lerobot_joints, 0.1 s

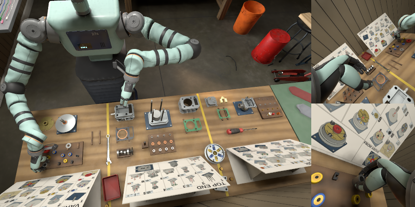R joints 48 43 -43 74 49 -82 91, 611 -311 39, 0 0 -100, 87 -50 0, 18, tips 13 24 104, 18 55 105, 3 55 105. L joints 65 72 -45 137 91 -87 102, 407 135 279, -5 -25 -97, -98 17 0, 30, tips 13 -18 105, 18 -61 105, 4 -60 105. Torso joints 280. Base. Camera 777 204 965, -43 10 -89, 14 99 5
{"right_j1.pos": 47.5, "right_j2.pos": 42.7, "right_j3.pos": -43.1, "right_j4.pos": 74.4, "right_j5.pos": 48.7, "right_j6.pos": -82.2, "right_j7.pos": 91.1, "right_grip.pos": 23, "right_thumb_x.pos": 12.9, "right_thumb_y.pos": 24.1, "right_thumb_z.pos": 104.1, "right_index_x.pos": 17.7, "right_index_y.pos": 55.1, "right_index_z.pos": 105.4, "right_middle_x.pos": 3.3, "right_middle_y.pos": 54.9, "right_middle_z.pos": 104.9, "left_j1.pos": 64.9, "left_j2.pos": 72.0, "left_j3.pos": -44.7, "left_j4.pos": 137.3, "left_j5.pos": 91.5, "left_j6.pos": -87.4, "left_j7.pos": 101.7, "left_grip.pos": 37, "left_thumb_x.pos": 13.3, "left_thumb_y.pos": -18.2, "left_thumb_z.pos": 104.8, "left_index_x.pos": 17.7, "left_index_y.pos": -60.8, "left_index_z.pos": 105.2, "left_middle_x.pos": 3.5, "left_middle_y.pos": -60.4, "left_middle_z.pos": 105.1, "t1.pos": 279.5, "forward.pos": 0.0, "left.pos": 0.0, "turn_left.pos": 0.0}

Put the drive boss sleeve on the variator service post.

{"right_j1.pos": 48.2, "right_j2.pos": 44.0, "right_j3.pos": -44.0, "right_j4.pos": 75.9, "right_j5.pos": 50.3, "right_j6.pos": -83.3, "right_j7.pos": 92.3, "right_grip.pos": 3, "right_thumb_x.pos": 14.1, "right_thumb_y.pos": 35.8, "right_thumb_z.pos": 100.8, "right_index_x.pos": 17.5, "right_index_y.pos": 47.5, "right_index_z.pos": 102.4, "right_middle_x.pos": 3.3, "right_middle_y.pos": 50.9, "right_middle_z.pos": 103.5, "left_j1.pos": 65.0, "left_j2.pos": 72.1, "left_j3.pos": -44.7, "left_j4.pos": 137.3, "left_j5.pos": 91.6, "left_j6.pos": -87.5, "left_j7.pos": 101.7, "left_grip.pos": 37, "left_thumb_x.pos": 13.1, "left_thumb_y.pos": -18.2, "left_thumb_z.pos": 104.9, "left_index_x.pos": 17.7, "left_index_y.pos": -60.4, "left_index_z.pos": 105.3, "left_middle_x.pos": 3.5, "left_middle_y.pos": -61.1, "left_middle_z.pos": 105.3, "t1.pos": 278.8, "forward.pos": 0.0, "left.pos": 0.0, "turn_left.pos": 0.0}
